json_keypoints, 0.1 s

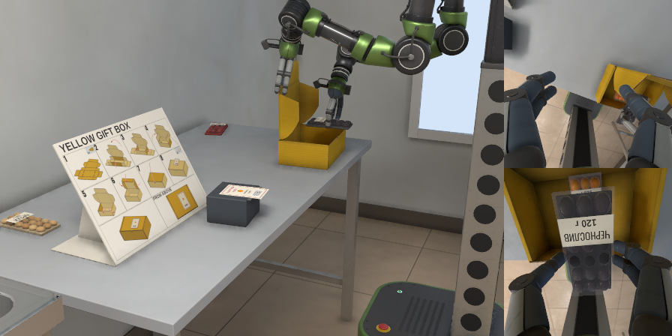R 412 -21 135, 13 1 -99, 7 -100 0, 65, tips 0 -40 145, 12 42 147, -12 42 146. L 498 217 293, 17 1 -99, 31 -95 4, 93, tips 0 56 146, 12 -54 147, -12 -54 146. Base. Camera -187 1934 632, 40 -86 -31, -91 -42 0
{"right": {"points": [395.7, -22.7, 254.1, 408.9, 21.1, 135.4, 414.7, -63.6, 135.1], "thumb": [0.0, -40.1, 145.0], "index": [11.5, 42.0, 146.6], "middle": [-11.5, 41.7, 146.0]}, "left": {"points": [478.3, 214.9, 411.1, 515.9, 162.7, 295.0, 480.7, 270.4, 290.6], "thumb": [0.0, 56.1, 145.6], "index": [11.5, -54.4, 146.5], "middle": [-11.5, -54.4, 146.3]}, "base": [0.0, 0.0, 0.000]}

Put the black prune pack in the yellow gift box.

{"right": {"points": [434.3, -21.6, 247.3, 449.0, 15.1, 128.7, 453.3, -54.8, 128.3], "thumb": [0.0, -26.9, 143.5], "index": [11.5, 31.0, 145.6], "middle": [-11.5, 28.9, 145.0]}, "left": {"points": [507.0, 278.0, 438.6, 543.1, 230.2, 320.2, 503.1, 336.3, 319.5], "thumb": [0.0, 56.3, 145.6], "index": [11.5, -54.7, 146.5]}}
